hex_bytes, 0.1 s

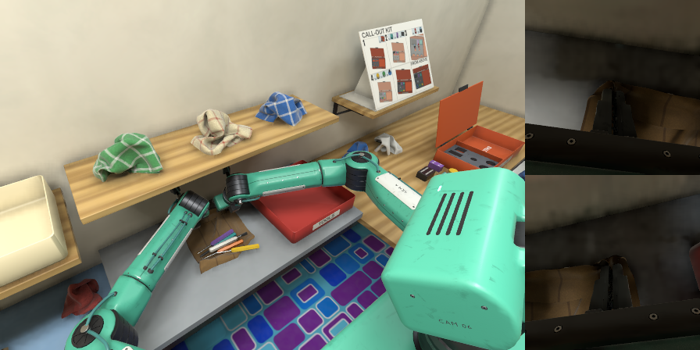R -143 740 771, -31 82 48, 84 0 55, 3. L -263 743 693, -30 83 47, 84 -1 55, 3. Base. Camera 1605, 0 61 79, 100 1 0

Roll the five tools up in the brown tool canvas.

8007FD8087F47F97F9FEA8018008008037F4801FD6800800800
